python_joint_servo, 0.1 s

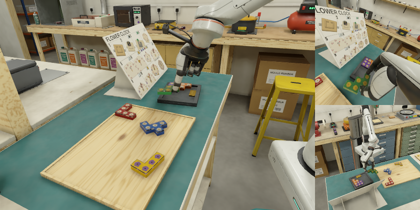R joints 25 -4 126 -59 44 96, 501 -291 101, 30 0 -95, -3 -100 -1, 29, tips 21 32 176, 21 100 178, 9 64 89, -15 61 80, -31 59 72. Torso joints 466. Camera 468 472 424, 13 -87 -48, -99 -13 -3
arm.servo_j([0.428, -0.071, 2.207, -1.032, 0.762, 1.671])
arm.gripper.move(0.029)
arm.move_thumb(0.021, 0.032, 0.176)
arm.move_index(0.021, 0.100, 0.178)
arm.move_middle(0.009, 0.064, 0.089)
arm.move_ring(-0.015, 0.061, 0.080)
arm.move_little(-0.031, 0.059, 0.072)
torso.move(0.466)

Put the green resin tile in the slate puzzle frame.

arm.servo_j([0.547, -0.064, 2.213, -1.027, 0.687, 1.646])
arm.gripper.move(0.014)
arm.move_thumb(0.022, 0.052, 0.172)
arm.move_index(0.024, 0.080, 0.173)
arm.move_middle(0.009, 0.063, 0.090)
arm.move_ring(-0.015, 0.061, 0.079)
arm.move_little(-0.030, 0.058, 0.073)
